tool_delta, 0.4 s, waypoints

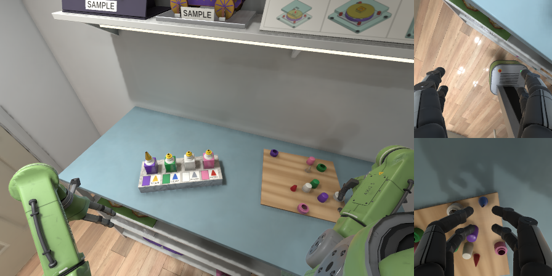R 497 621 281, 0 100 0, -44 0 -90, 31, tips 19 -23 147, 18 23 147, -18 23 146, -18 -23 146. L -392 613 219, 0 100 0, 99 0 17, 126, tips 18 74 147, 18 -74 147, -18 -74 147, -18 74 147. Base. Head -10 45. Camera 687, 0 71 71, 100 0 0

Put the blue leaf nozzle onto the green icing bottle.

R502502543500501501501t500500500i500500500m500500500r500500500 L500500500500500500500 B500500500
